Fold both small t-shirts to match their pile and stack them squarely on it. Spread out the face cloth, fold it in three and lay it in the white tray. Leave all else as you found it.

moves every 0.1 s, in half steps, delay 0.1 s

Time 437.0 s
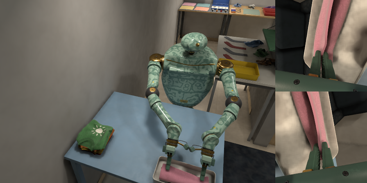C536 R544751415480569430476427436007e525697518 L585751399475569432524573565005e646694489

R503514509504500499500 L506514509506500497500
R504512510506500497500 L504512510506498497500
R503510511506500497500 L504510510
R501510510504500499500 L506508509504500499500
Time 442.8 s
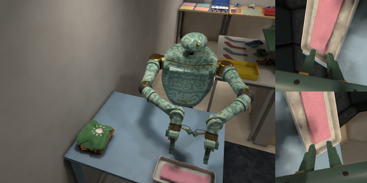C536 R549734431485583446471444422030e512686519 L591734416480583448528556578030e660679488

R494484540e466482511 L512484538503498500500
R494480545504498501505 L514480543503498500505
R493478552507498501500 L515478550504498499500
R493478558506498500505 L518478555506498500505
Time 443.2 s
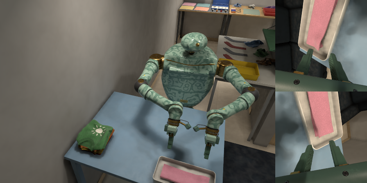C536 R547731439486584447473445421038e506683521 L593731423481584449527555579037e666677489

R491476562506498500500 L519476560506496500500
R490474566507498501505 L522474562507496499505
R490472569507498501500 L522474565507496499500e534468512
R491472571507498501506 L522474568506498500506
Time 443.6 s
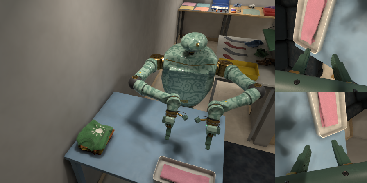C536 R545725454486586451475449418048e494677527 L598725437482586452525551582047e676670491

R490472572507498501500 L522472568506498500500
R490472572507498501505 L524472567507496499505
R490472569507498501500 L524474567507496499500
R490474566507498501504 L522474565507496499505
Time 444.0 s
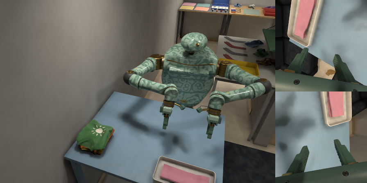C536 R543720468486587453476451416059e488673531 L602720450483587454523549584058e682666494

R492476564507498501500 L521476561507498499500
R492476561507498501504 L519476557506498500503
R493478555507498501500 L517478551506496500500
R493480549507498501500 L515482547506498500503
